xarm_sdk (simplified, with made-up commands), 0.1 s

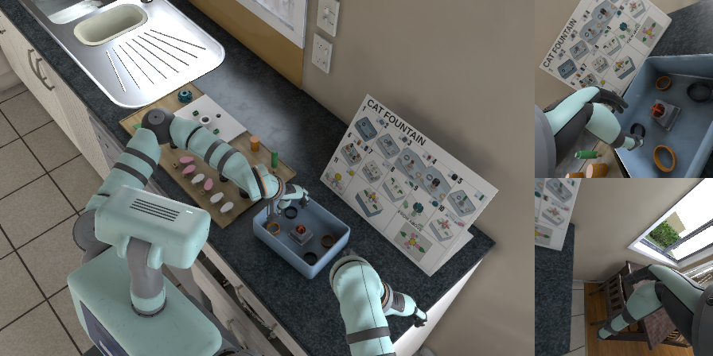R 365 -364 284, 0 1 -100, 64 -77 0, 81, tips 13 -10 103, 18 89 104, 3 90 105. L 511 24 101, 1 4 -100, -95 31 0, 52, tips 13 -7 105, 20 -72 105, 6 -72 106. Base. Camera -83 -455 1269, 43 41 -80, 69 -72 0
right.set_servo_cartesian([365.1, -363.5, 283.9, -179.8, -0.3, 40.0])
right.set_gripper_position(850)
right.move_thumb(12.6, -10.3, 103.3)
right.move_index(17.8, 89.0, 104.3)
right.move_middle(3.4, 89.6, 105.3)
left.set_servo_cartesian([510.7, 24.2, 100.7, 180.0, 2.4, -107.9])
left.set_gripper_position(553)
left.move_thumb(12.7, -6.7, 104.7)
left.move_index(20.3, -71.7, 105.2)
left.move_middle(5.8, -71.8, 105.6)
base.move(0.0, 0.0, 0.0)

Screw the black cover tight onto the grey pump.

right.set_servo_cartesian([365.0, -362.8, 284.1, -179.9, -0.2, 40.0])
left.set_servo_cartesian([510.0, 69.9, 105.2, 180.1, 1.7, -104.9])
left.set_gripper_position(565)
left.move_thumb(12.7, -5.9, 104.7)
left.move_index(20.2, -72.1, 105.2)
left.move_middle(5.7, -71.4, 105.6)
